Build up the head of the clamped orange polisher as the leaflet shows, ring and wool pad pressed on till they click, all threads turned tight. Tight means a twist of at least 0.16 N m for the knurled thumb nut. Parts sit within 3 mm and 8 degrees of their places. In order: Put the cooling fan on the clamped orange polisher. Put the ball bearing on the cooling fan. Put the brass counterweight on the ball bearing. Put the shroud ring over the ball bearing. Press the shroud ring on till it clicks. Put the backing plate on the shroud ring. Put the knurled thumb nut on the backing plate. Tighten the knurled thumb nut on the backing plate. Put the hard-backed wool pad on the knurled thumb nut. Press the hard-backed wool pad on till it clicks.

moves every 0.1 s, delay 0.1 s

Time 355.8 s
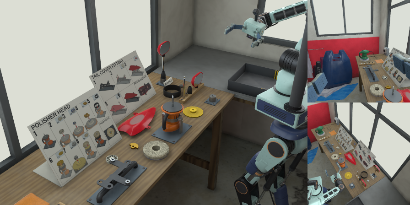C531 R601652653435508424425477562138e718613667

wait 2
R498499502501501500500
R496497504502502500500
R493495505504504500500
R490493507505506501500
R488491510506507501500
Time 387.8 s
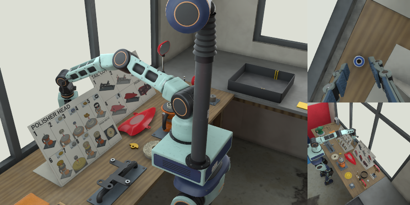C531 R391760636499599512599500513047e470659601

R500513502501499501500
R500511500
R500510500
R500507500
hold
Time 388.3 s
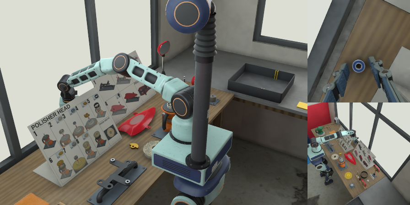C531 R392768637498599513599500514047e469663602

hold
hold
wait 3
R499499501
hold
R500500500
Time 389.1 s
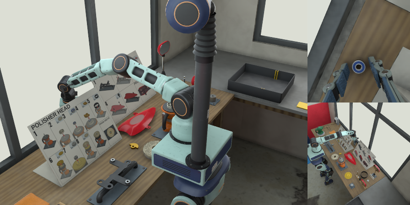C531 R392768637498599513599500514047e469664601

hold
hold
R500500500500500500472
hold
hold
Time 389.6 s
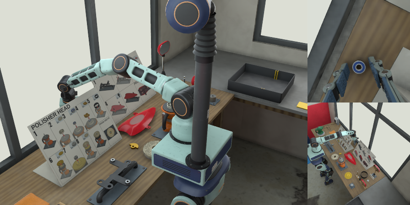C531 R392768637498599513599500514044e469664602

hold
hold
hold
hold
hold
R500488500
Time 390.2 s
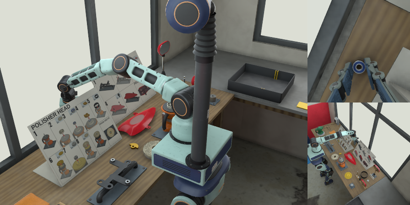C531 R392768637498599513599500514028e469664602

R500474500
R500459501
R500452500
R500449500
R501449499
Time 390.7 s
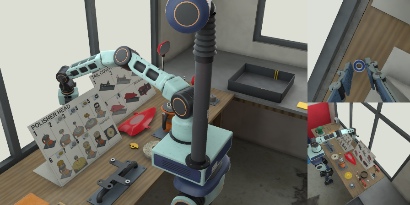C531 R391752637497599513599501514029e472653602

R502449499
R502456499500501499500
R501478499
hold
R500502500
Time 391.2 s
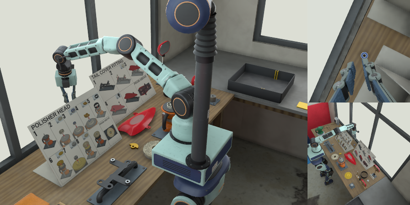C531 R392730637498599513599500514019e475642600

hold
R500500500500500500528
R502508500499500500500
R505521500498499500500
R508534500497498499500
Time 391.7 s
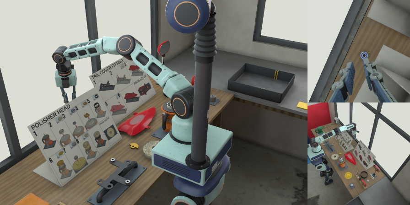C531 R392731636498599512599500514027e475642600

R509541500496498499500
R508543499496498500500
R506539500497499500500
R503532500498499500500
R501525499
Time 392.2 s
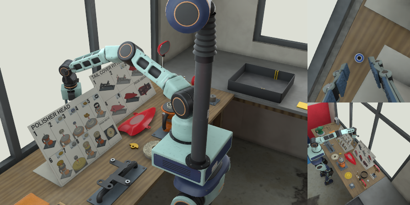C531 R397751637499600506599500516047e475652605

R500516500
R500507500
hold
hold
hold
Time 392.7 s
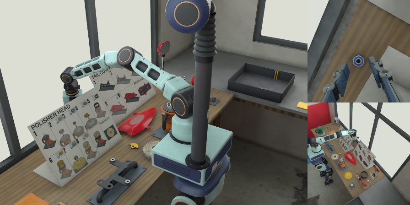C531 R397759637499600505599500517047e474657605

R500501500
R500508501
R500515501
R500516501
R500514500
R500512500
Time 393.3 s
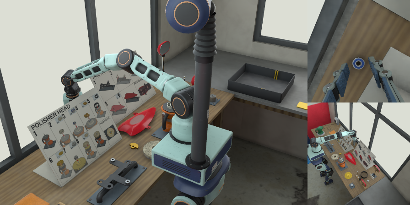C531 R397764637499600505599500517047e474660605

R500511500
R500507500
hold
hold
hold
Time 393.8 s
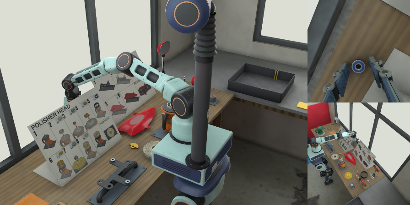C531 R397768637499600505599500517047e473663605

R500500500500500500472
hold
hold
hold
hold
hold
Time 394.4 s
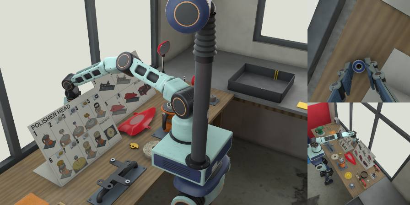C531 R397768637499600505599500517029e473663605

hold
hold
R500487500
R500474500
R500464501
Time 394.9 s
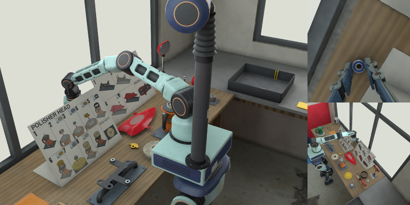C531 R397763637499600506599500517028e474659605

R501462500
R500454500
R501449499
R501445499
R501447499
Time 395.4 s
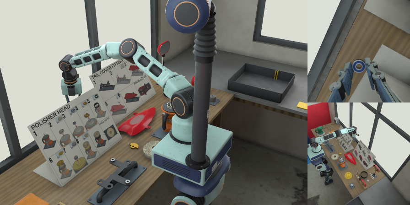C531 R397740637499600506599500517028e477648605

R501447499
R501446499
R501445499
R501447499
R501449499
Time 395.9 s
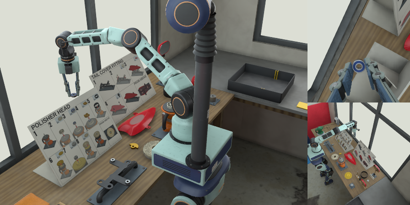C531 R398708636499600505598500517028e480634600

R501452499500501499500
R500463499
R500474499
R501489500
hold
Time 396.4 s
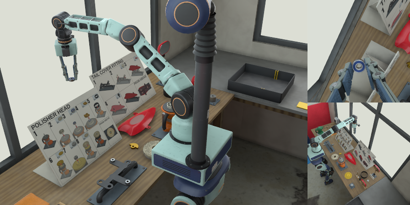C531 R398691636500600505599500517028e478630596

hold
R499500500
hold
B496499500
B485497500
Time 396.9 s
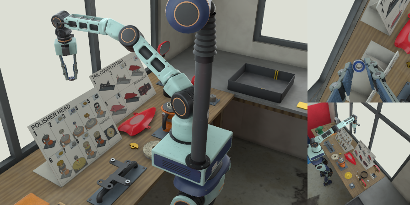C531 R398691636500600505599499517028e478631596

B471494500
B457492500
B448490499
B444490499
B448490500
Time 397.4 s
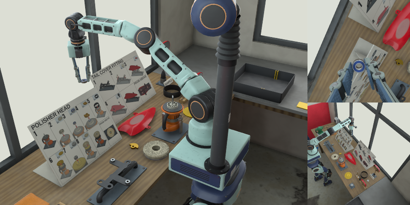C531 R420690627500600505599499517028e500631587

B456492500
B469494500
B484497500
hold
hold
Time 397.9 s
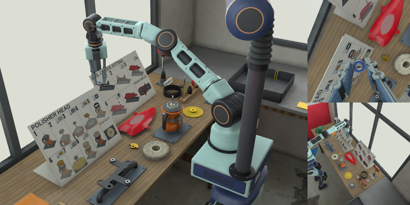C531 R435690622499600506599500517028e514630582

hold
hold
hold
hold
R512501502500498500500
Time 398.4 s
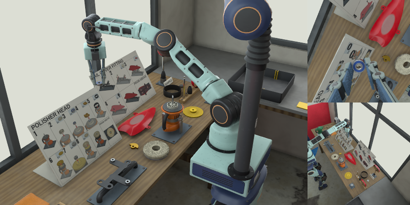C531 R434691622500600505599499517028e513631582

R526503504500497500500
R540503506499496501500
R547505506499494500500
R551506507499493500500
R552505507499494499500
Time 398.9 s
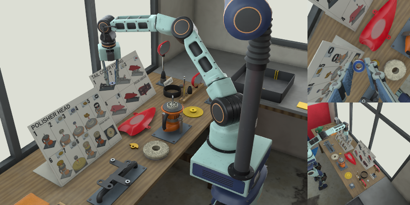C531 R454693625498600506597500526028e536617587

R552505507499494499500
R551506506499494500500
R551506507499494500500
R551505507499493499500
R552506507499493499500
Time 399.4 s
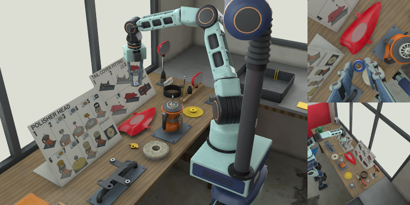C531 R482696630498600505593500537028e559607586

R552506507500494499500
R551506507500494500500
R552506507499494500500
R552506507499494499500
R548507507499494499500e530498493
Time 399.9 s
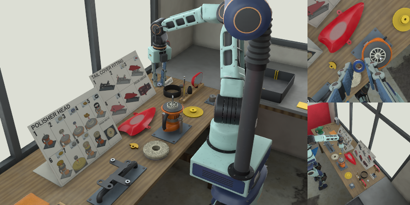C531 R507699634497600505588500547028e575602581

R537518505500493499500
R524528503500494500500
R511529502500496500500
R503521501
R500512499
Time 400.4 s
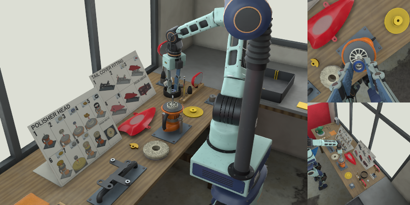C531 R522711636497600505583500555028e585604581

hold
hold
hold
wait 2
R499500501
hold
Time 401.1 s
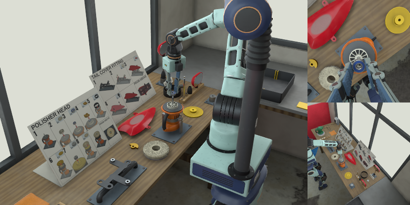C531 R522712636497600505584500555028e585605582

hold
hold
R500501500
R500503499
R500505498
R500505499
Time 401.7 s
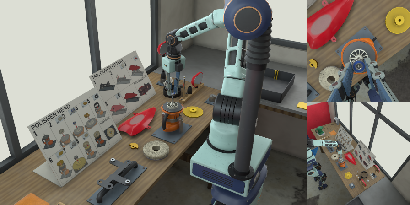C531 R521713636497600505584500555028e585605583

R500505499
R500506499
R500506500
R500505500
R500505500
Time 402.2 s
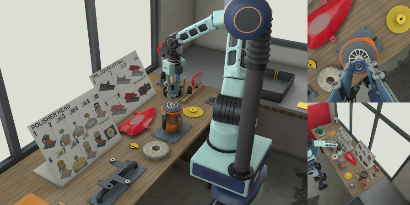C531 R521716636497600505584500555028e585606584

R500505500
R500505500
R500506500
R500506499
R500505499
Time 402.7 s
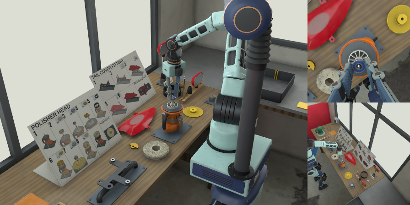C531 R521719636497600505584500555028e584607585

R500505499
R500506499
R500506499
R500506499
R500506499
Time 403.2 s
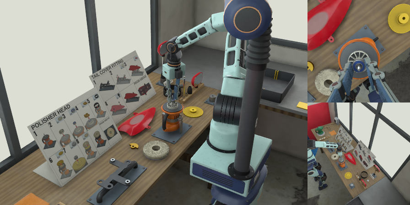C531 R521722636497600505584500555028e584608586

R500506499
R500505499
R500505499
R500506499
R500506499
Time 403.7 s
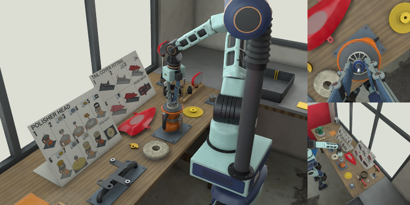C531 R521725636497600505584500555028e584609587

R500506499
R501506499
R500500500500500500500
hold
hold
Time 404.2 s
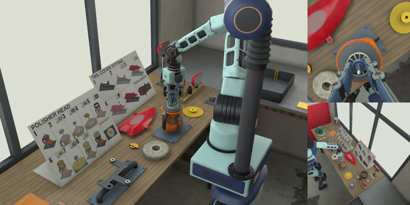C531 R521727636497600505584500555028e583610588

hold
hold
hold
R500500499499500500517
hold
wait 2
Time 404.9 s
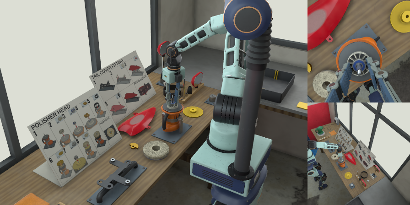C531 R521727636497600504584500555042e583610588

hold
hold
R500487500
R500472500500499500513
R500458500501498500500
R498453499502497501500
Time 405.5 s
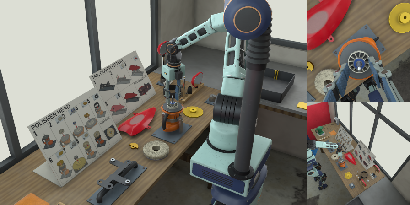C531 R521721636497600505583500555048e584608586

R490461489503494502500
R481477477504491503500
R473494468505490504500
R469509462504490505500
R467515460503490505500
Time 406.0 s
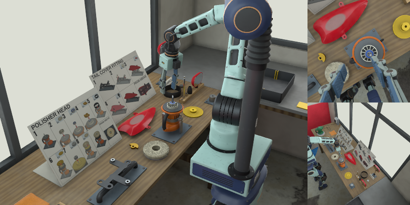C531 R514705627491599511576499565058e584597572

R467516460504490505500
R466518460504490505500
R466521463504490505500
R466528470504490505500
R466534478504489506500
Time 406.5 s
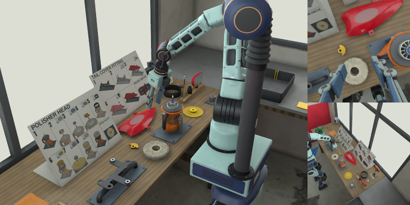C531 R495716604479596517561499579058e572594569

R469540488503489506500
R473543496503490506500
R478539501502492505500
R484532504502494504500e465513509
R488529506502494504500e477517516
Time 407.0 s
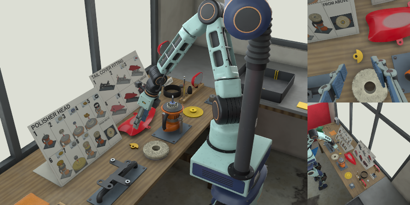C531 R480737599467593517546500589058e551601577

R487534507502494503500e495533538
R485541509502494504500e508550555
R487538508502495504500e511551549
R492527505
R497515502
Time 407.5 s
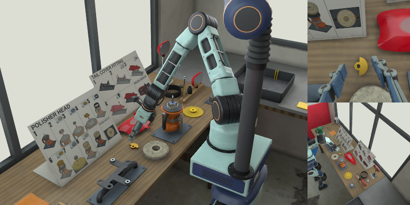C531 R473757602460590515536500593058e550622597

R500506502501500501500
R501501501
hold
hold
hold
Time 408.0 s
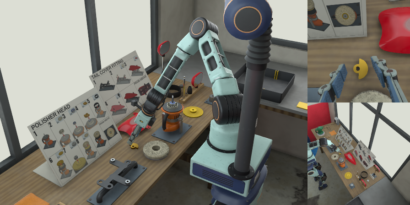C531 R473759602459590516536500593058e552624599

hold
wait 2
R500508501500501500500
R500514501500502500500
R500516500
R500513499
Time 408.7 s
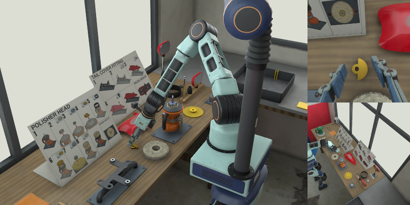C531 R473764602460590517538500593058e552630603

R500511499
R500510501
R500506501
hold
hold
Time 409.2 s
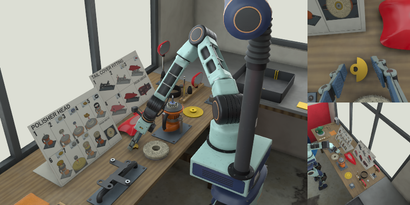C531 R473768602460590517538500593058e552634605

hold
hold
R500501500500500500470
hold
R500500500
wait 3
